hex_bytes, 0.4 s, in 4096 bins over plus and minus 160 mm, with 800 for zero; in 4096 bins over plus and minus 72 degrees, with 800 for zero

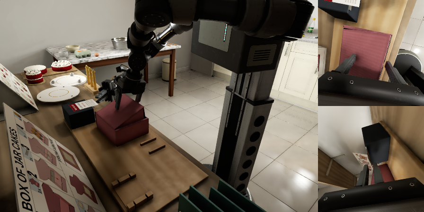R -294 441 919, -35 6 -93, 6 100 4, 14. L -133 409 791, -25 97 2, 77 19 61, 85. Base. Camera 528, 1 46 89, 100 -1 0

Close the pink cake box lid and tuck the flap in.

800800800800800800DF27ED83B87274680C7D03A3800800800
